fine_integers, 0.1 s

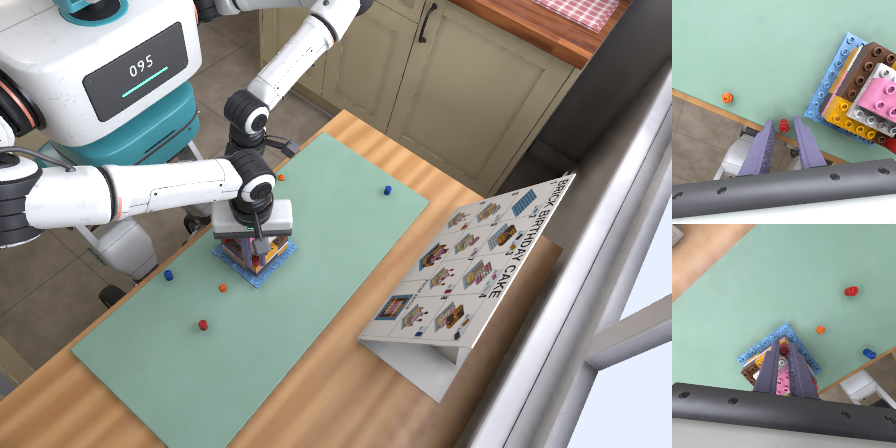R 437 -63 76, 0 0 -100, -75 -67 0, 14. L 315 69 26, 0 0 -100, 50 -86 0, 30. Base. Camera 723 -365 866, -22 50 -84, 82 56 12
43719,-6302,7632,28675,-12819,61,1410,31459,6885,2604,30309,8172,26,3031,0,0,0

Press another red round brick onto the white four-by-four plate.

43718,-6304,7630,28676,-12822,40,2910,31469,6891,2619,30307,8176,26,31,-7,-1,-1
